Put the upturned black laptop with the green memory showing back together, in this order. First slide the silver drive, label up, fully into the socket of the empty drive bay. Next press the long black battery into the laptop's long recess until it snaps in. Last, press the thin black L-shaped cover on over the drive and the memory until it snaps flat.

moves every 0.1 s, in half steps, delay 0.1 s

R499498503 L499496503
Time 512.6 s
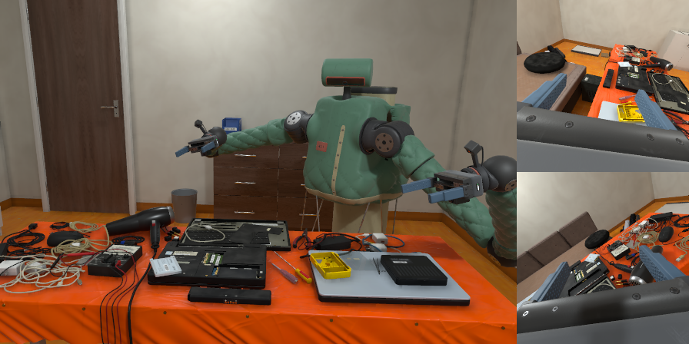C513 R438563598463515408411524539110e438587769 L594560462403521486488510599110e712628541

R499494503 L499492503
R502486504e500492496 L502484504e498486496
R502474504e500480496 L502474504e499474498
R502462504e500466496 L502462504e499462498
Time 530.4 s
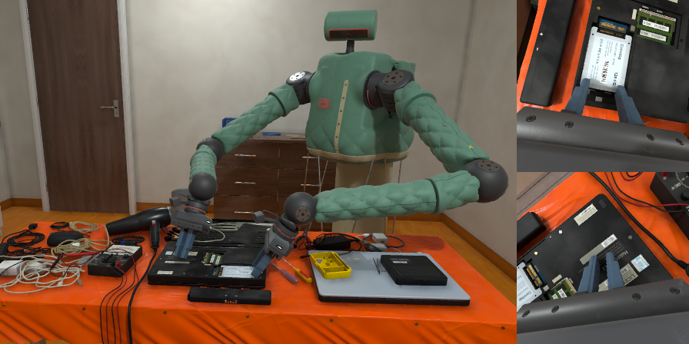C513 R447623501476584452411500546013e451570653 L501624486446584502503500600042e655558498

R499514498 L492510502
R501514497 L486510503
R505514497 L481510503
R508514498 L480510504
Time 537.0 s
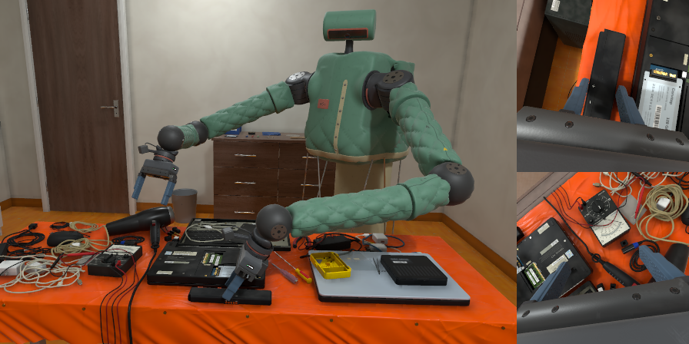C513 R417591533476585453411500546110e431555685 L485627463449586502504500600045e633560498

L501488502
L501478502
L499460503e485486494
L498448505
L497436515
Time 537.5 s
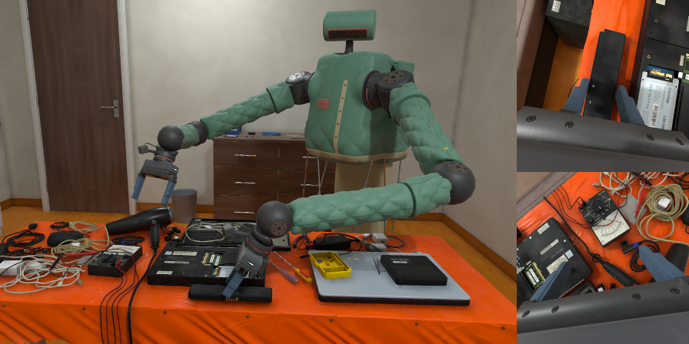C513 R417591533476585453411500546110e431555685 L485623462449586502504500600045e634559497

L493436529
L484444547
L479462566
L474478587
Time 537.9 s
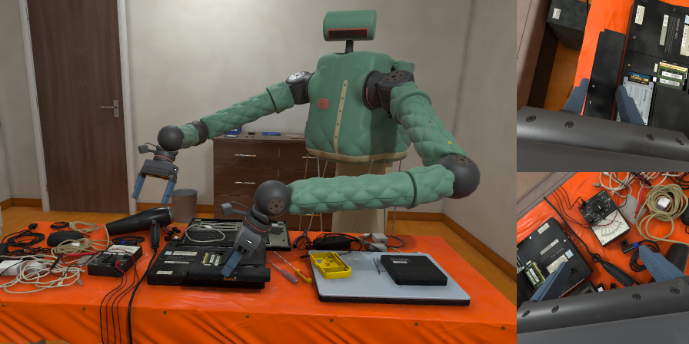C513 R417591533476585453411500546110e431555686 L483612468449586502504500600045e635554495

L470488600
L466494609
L465496608
L467496607
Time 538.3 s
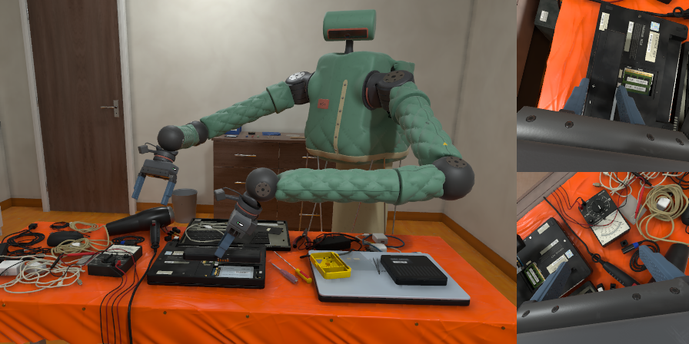C513 R417591533476585453411500546110e431555685 L476609487449586502504500600045e631556496

L468498608
L468506606
L467516604
L473524585
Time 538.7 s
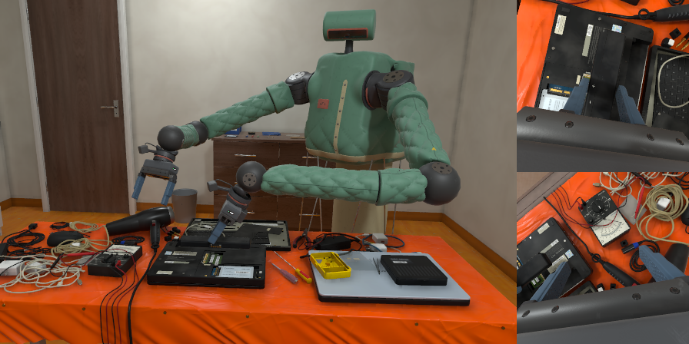C513 R417591533476585453411500546110e431555685 L470610507449586502504500600045e624561499

L479528570501498502500e459528520
L487524548
L492516532
L499504514
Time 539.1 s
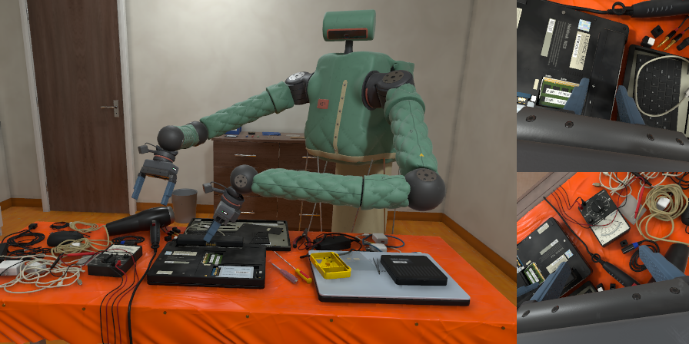C513 R417591533476585453411500546110e431555685 L464617524449586502503500600045e617567502

L501498506
hold
hold
L501496502
L501498502500502500500
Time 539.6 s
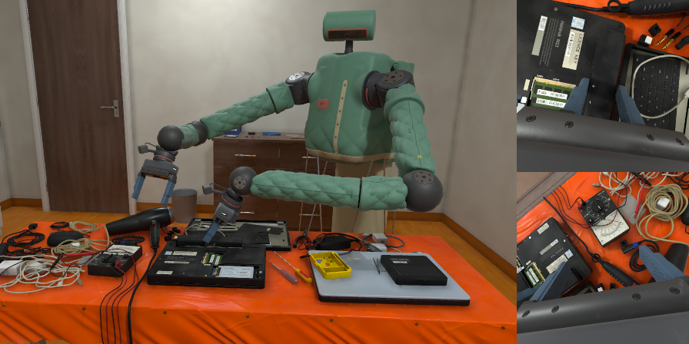C513 R417591533476585453411500546110e431555685 L464618526449586502503500600045e617567503

L501506502
R501496502 L501510502
L503512501
L502508499
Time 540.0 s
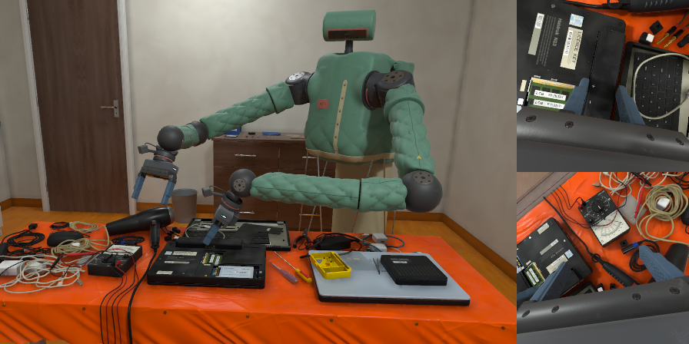C513 R417591533476585453411500546110e431555685 L464620526449586502504500600045e617568503

L502510499
L500514500
L500516500
L498514501
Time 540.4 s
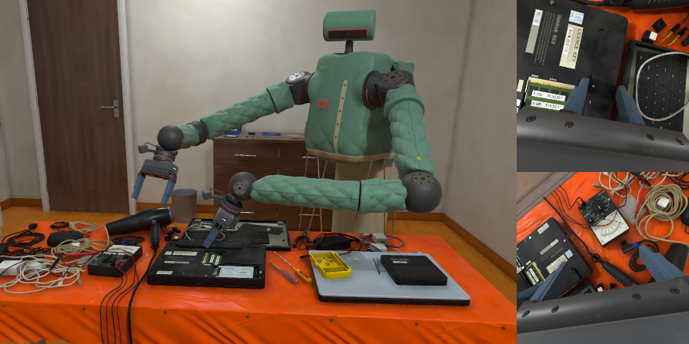C513 R417591533476585453411500546110e431555685 L464622526449586503504499600045e617569504

L501508502
L503500501
L503496501
hold
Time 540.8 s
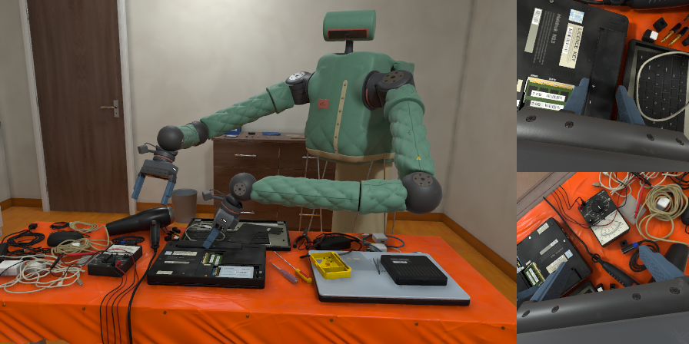C513 R416591533476585453411500546110e431555685 L464622526448586503504499600045e617569504

hold
hold
L501498502500500500510
hold
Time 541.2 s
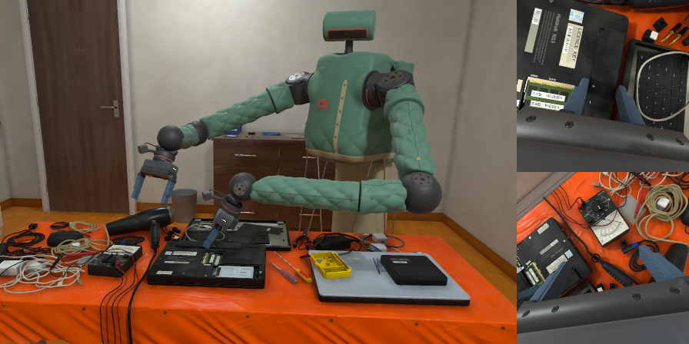C513 R417591533476585453411500546110e431555685 L464622526449586503504499600045e617569504

hold
hold
L503496501
L501494502
L501490502
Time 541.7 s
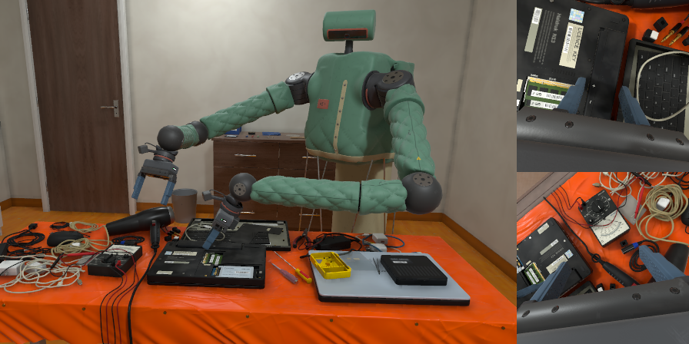C513 R417591533476585453411500546110e431555685 L464622526449586503504499600055e617569504

L501482502
L503476501
L501482502
L501490502
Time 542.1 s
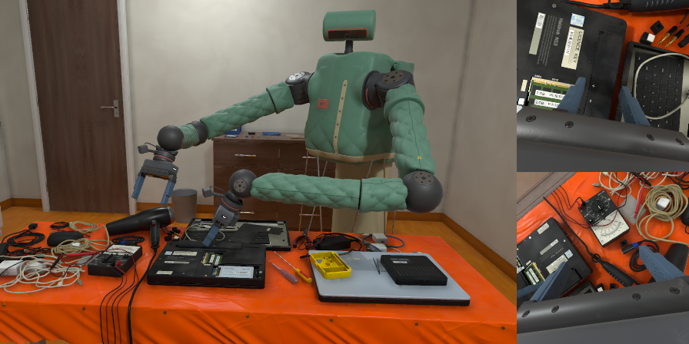C513 R417591533476585453411500546110e431555685 L464620526449586503504499600055e617568503

hold
L501496502500500500465
hold
L500496500
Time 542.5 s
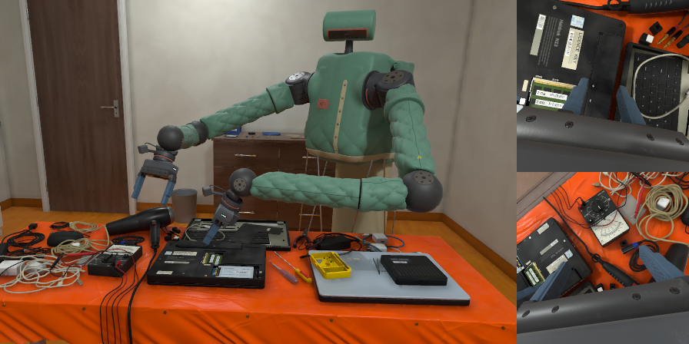C513 R417591533476585453411500546110e431555685 L464619526449586503504499600047e617568503

hold
L501498502
L501504502
L501512502
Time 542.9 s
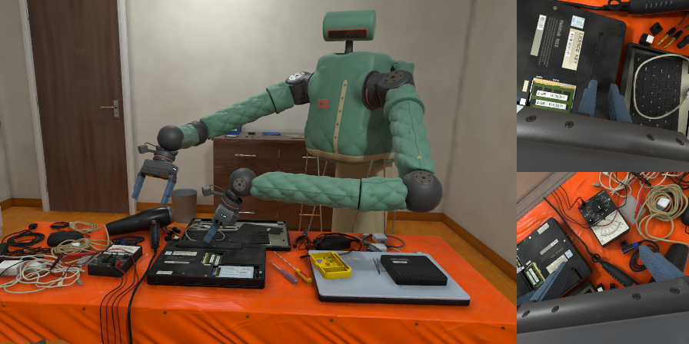C513 R417591533476585453411500546110e431555685 L464619526449586503504499600020e617568503

L498518501
L498520501
L499518503
L499522503
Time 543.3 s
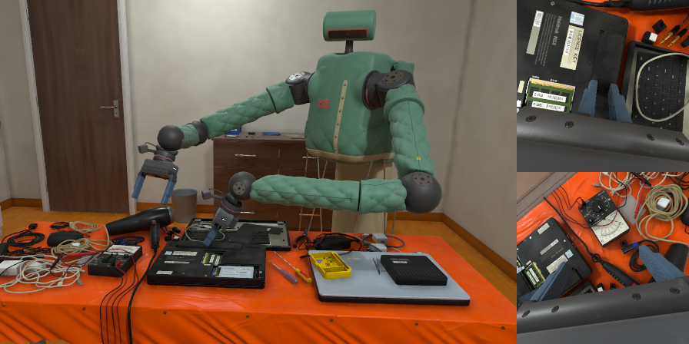C513 R417591533476585453411500546110e431555685 L463622525449586503504499600019e616569504

L499522503499500498500
hold
hold
R500498500 L501512502
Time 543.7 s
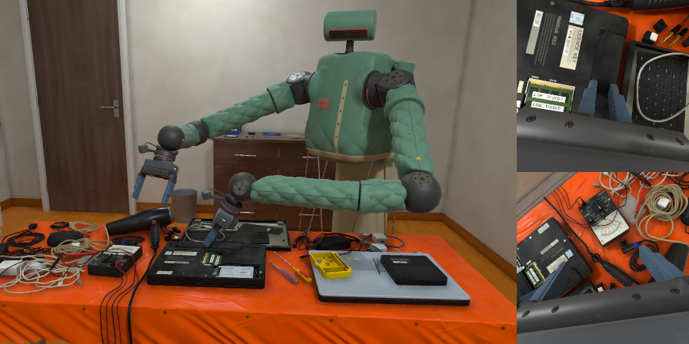C513 R417591533476585453411500546110e431555685 L463622525448586502504500600020e616570504

L503500501
L506476506
L512450514500502500540
L528432530500504500540
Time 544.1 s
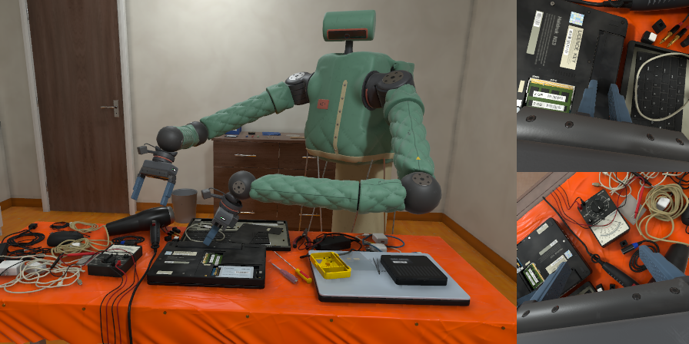C513 R416592533476585453411500546110e431555685 L463620526449586503504500600020e616569504

R505492504500500500500 L545438546499506498540e517478486
L564458563499508498535e528486489
L574478578499510498500e537496493
R500500500 L584494589501512497500
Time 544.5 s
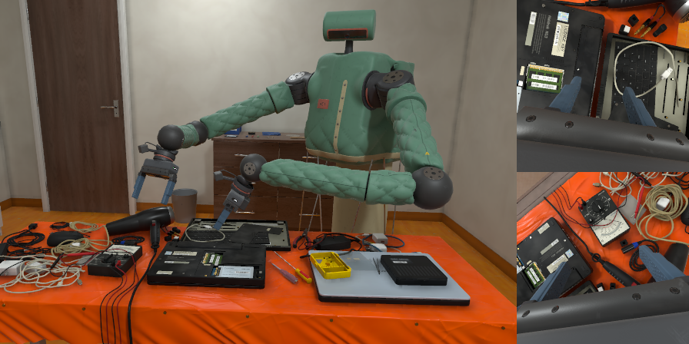C513 R417591533476585453411500546110e431555685 L474609536450586504509500600077e622565501

L589498593501514497500
L591500592501514497500
L593500596500514496500
L583502587498512496500e533506503
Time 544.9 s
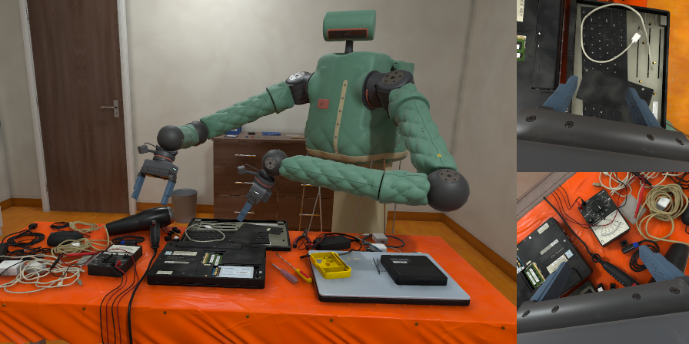C513 R417591533476585453411500546110e431555685 L490609553451587508517500599077e633566500

L577510583499512498500e530508504
L563518566501510497500
L549524553501508497500
L528522530
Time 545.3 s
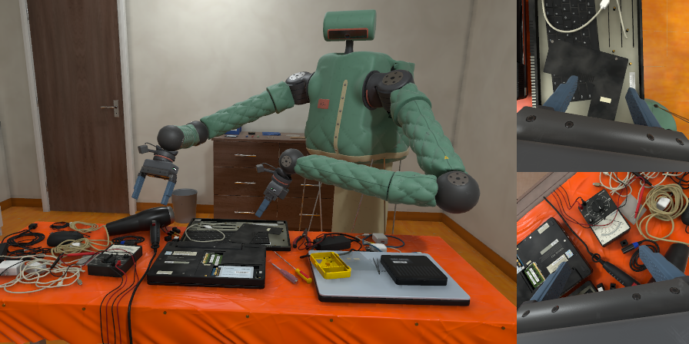C513 R417591533476585453411500546110e431555685 L506611570454588512525500597077e640568502

L517518518
L506508506500502500500
hold
L501498502500500500500
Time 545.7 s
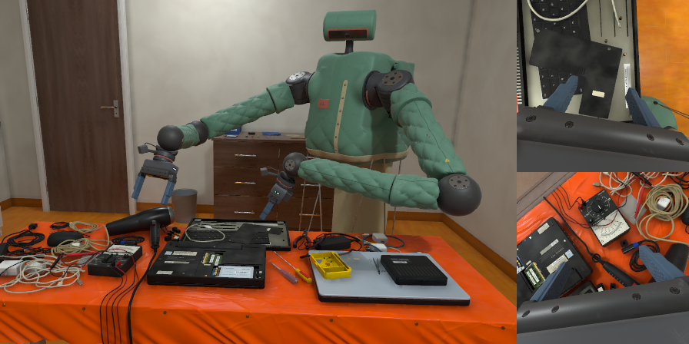C513 R417591533476585453411500546110e431555685 L510615574454588513528500596077e643570503

hold
L501498502
L496506502
L492518502
L490536503
L491548505
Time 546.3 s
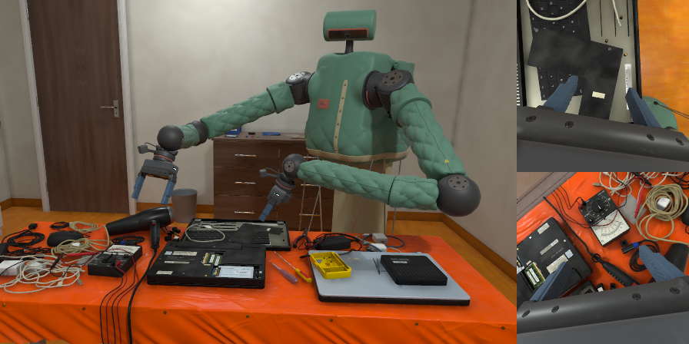C513 R417591533476585453411500546110e431555685 L509617574454588513527500596077e642571503

L496550505500502500500
L499538503
L501520502
L501508502
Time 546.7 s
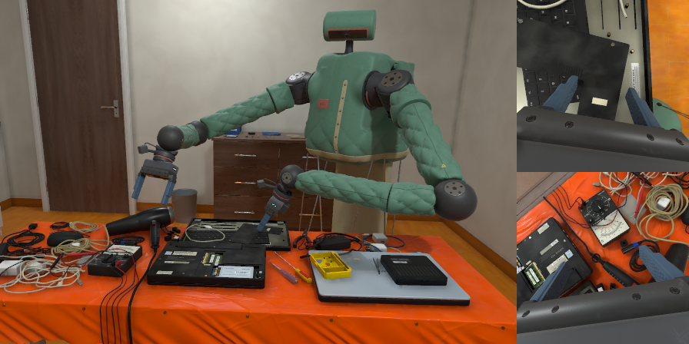C513 R417591533476585453411500546110e431555685 L508626575455588513528500596077e642575506

hold
hold
L501498502500500500483
hold
hold
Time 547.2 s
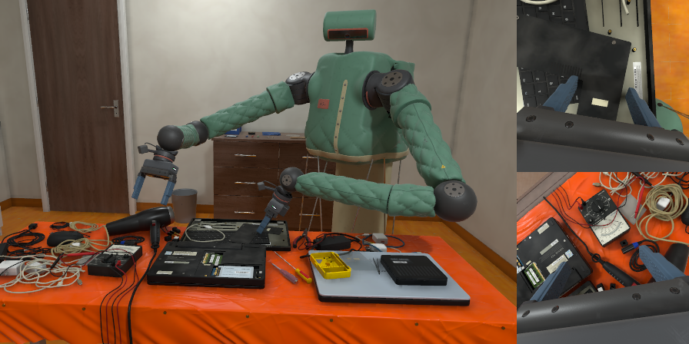C513 R417591533476585453411500546110e431555685 L508628575454588513528500596077e643576506

hold
hold
L501498502500500500496
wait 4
L501500502
hold
hold
L501492502e491494496
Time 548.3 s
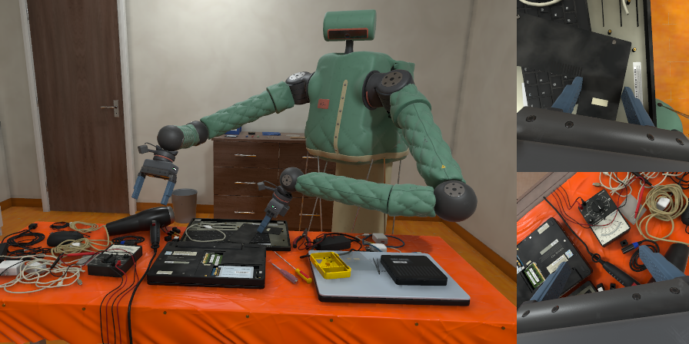C513 R417591533476585453411500546110e431555685 L508628575454588513528500596063e643576506

L500482500e490490494
L499464498500498500500e489486492
L496450493500494500500e488484491
L489444479500484500500e485486490
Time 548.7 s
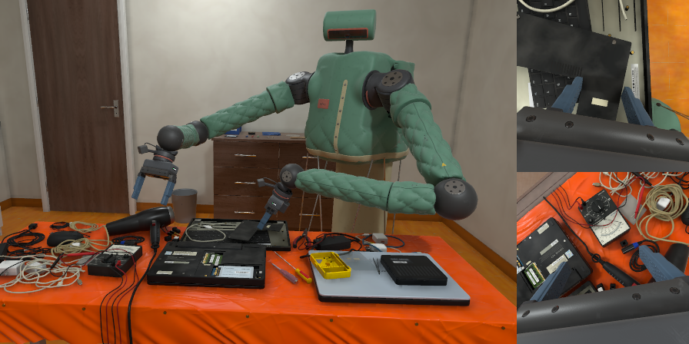C513 R417591533476585453411500546110e431555685 L508625574454588513528500596063e642574505

L482448462500472500500
L470462441498458501500
L461476423498446501500
L456488410498438501500
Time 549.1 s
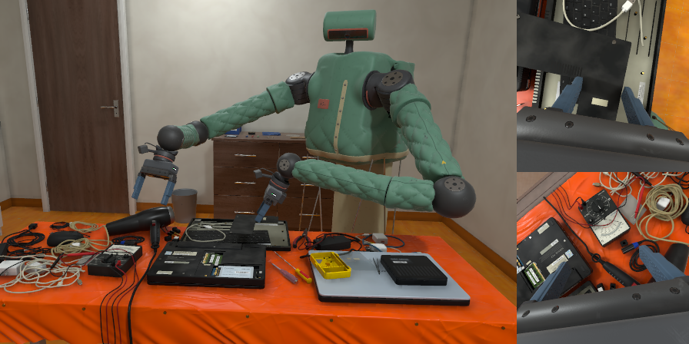C513 R417591533476585453411500546110e431555685 L504615566453588504508500600063e640572504

L451494401500432500500e459520513
L450498400498430501500e449520516
L451498401498430501500e443522517
L451498401498428501500
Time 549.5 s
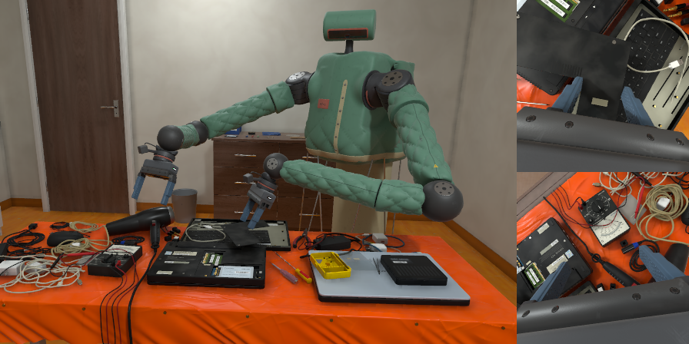C513 R417591533476585454411500546110e431555685 L492614544457588480457500590063e633576506

L449498398498428501500
L450496400497430499500
L453498400497430499500e414494510
L452504403497430499500e408458490
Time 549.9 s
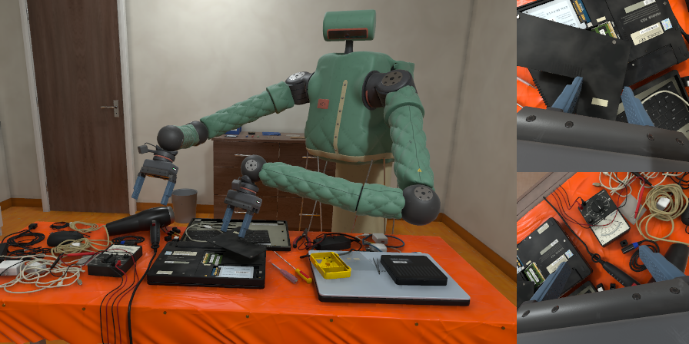C513 R417591533476585453411500546110e431555685 L482614522473588461418500557063e620580510

L452508403498434501500e407434480
L461516419498444501500e415434482
L471520434498454501500e429448491
L481518456500468500500e445474503
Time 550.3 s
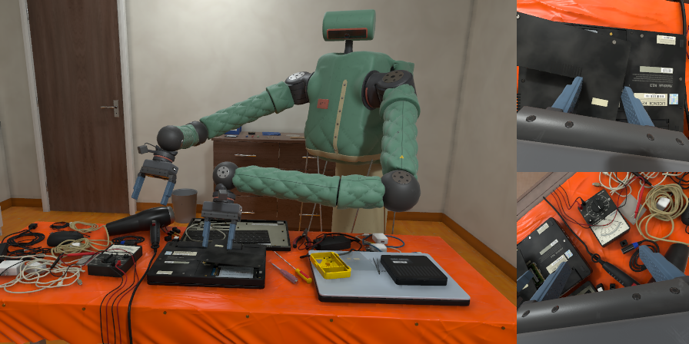C513 R417591533476585453411500546110e431555685 L473617503493588452401500516063e603569507

L489512472500480500500e463496511
L497506490e479506511
Le486504508
hold
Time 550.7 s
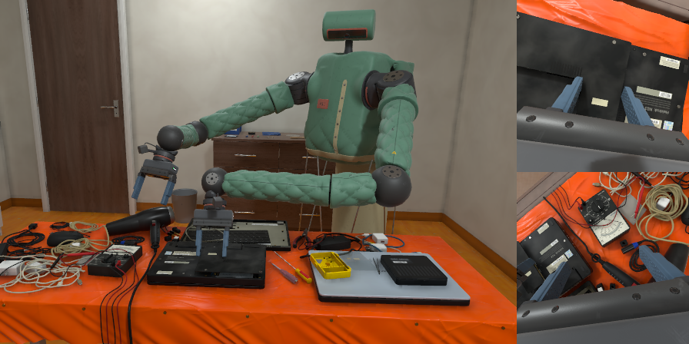C513 R417591533476585453411500546110e431555685 L470620498499588452400500503063e597565507

hold
L501500502
hold
L501502502500498500500
L501504502
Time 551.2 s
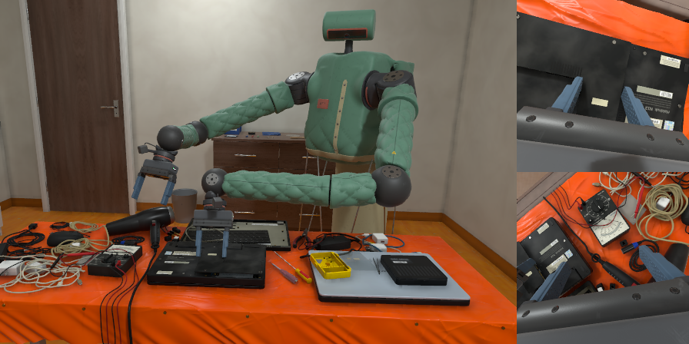C513 R417591533476585453411500546110e431555685 L470620498499588452400500503063e597565507

L501508502
L502506499
L502504499
L503502501
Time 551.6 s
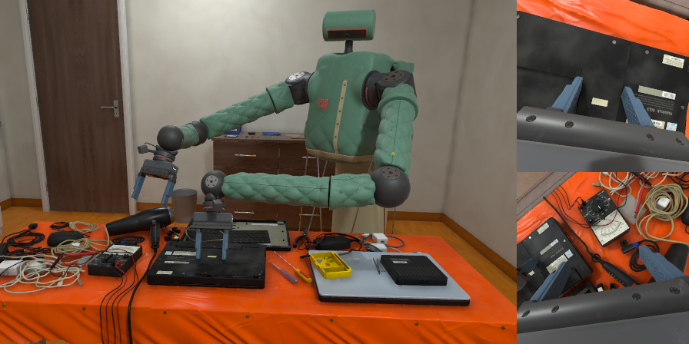C513 R417591533476585453411500546110e431555685 L470622498499588452400500502063e596566507

hold
L501498502
hold
hold
L503498501500500500511
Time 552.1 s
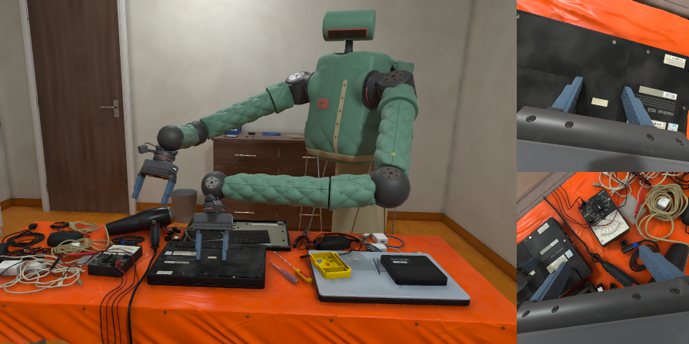C513 R417591533476585453411500546110e431555685 L470623498499588452400500502063e596566508

hold
hold
hold
L500496500
L500494500
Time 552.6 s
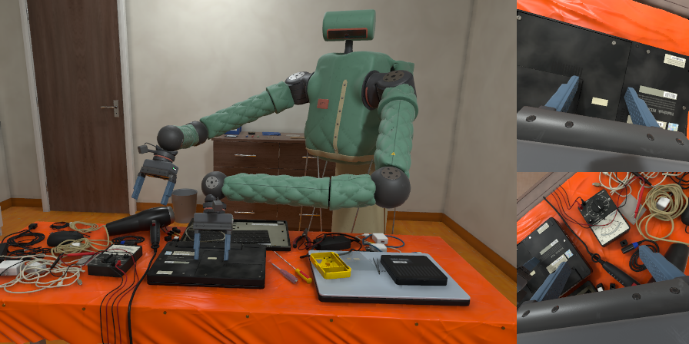C513 R417591533476585453411500546110e431555685 L470623498499588452400500502074e596566508

L502490499
L504482500
L511480494500500500460
L519488485500500500460
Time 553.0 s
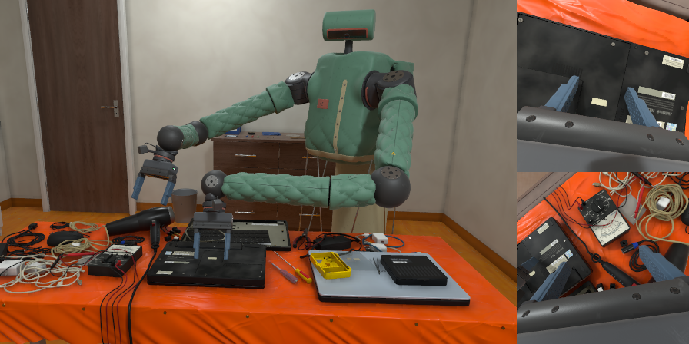C513 R417591533476585453411500546110e431555685 L470621498499588452400500502074e597566507

L533496473500500500460
L544498463500500500473
L546498459
L542498464
